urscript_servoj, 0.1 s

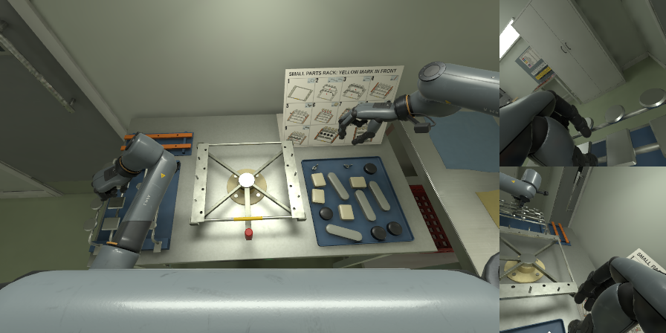R joints 59 86 -79 97 141 -43 -57, 520 -298 230, -14 22 -97, 58 81 10, 22, tips 17 27 124, 25 66 125, 6 66 124, -13 40 67. L joints -1 15 -12 93 -31 -115 114, 394 419 122, -10 23 -97, 37 -89 -25, 11, tips 17 -27 124, 25 -65 125, 6 -44 75, -13 -40 67. Torso joints 869. Base. Head 0 60. Camera 117 0 753, 50 0 -87, 0 -100 0
servoj([1.0219, 1.5016, -1.3730, 1.6963, 2.4691, -0.7503, -0.9911]) # right
rq_move(196) # right
set_thumb([0.017, 0.027, 0.124]) # right
set_index([0.025, 0.066, 0.125]) # right
set_middle([0.006, 0.066, 0.124]) # right
set_ring([-0.013, 0.040, 0.067]) # right
servoj([-0.0196, 0.2660, -0.2035, 1.6184, -0.5423, -2.0134, 1.9876]) # left
rq_move(226) # left
set_thumb([0.017, -0.027, 0.124]) # left
set_index([0.025, -0.065, 0.125]) # left
set_middle([0.006, -0.044, 0.075]) # left
set_ring([-0.013, -0.040, 0.067]) # left
set_torso([0.869])
set_base([0.000, 0.000, 0.0000])
set_head([-0.0017, 1.0458])

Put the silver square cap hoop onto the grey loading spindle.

servoj([1.0205, 1.5011, -1.3718, 1.6948, 2.4705, -0.7515, -0.9946]) # right
rq_move(197) # right
set_thumb([0.017, 0.027, 0.123]) # right
set_middle([0.006, 0.066, 0.125]) # right
set_ring([-0.013, 0.040, 0.066]) # right
servoj([-0.0206, 0.2659, -0.2042, 1.6124, -0.5415, -2.0062, 1.9906]) # left
set_index([0.025, -0.066, 0.125]) # left
set_middle([0.006, -0.043, 0.075]) # left
set_ring([-0.013, -0.041, 0.067]) # left
set_base([0.000, 0.000, -0.0002])
set_head([-0.0006, 1.0457])
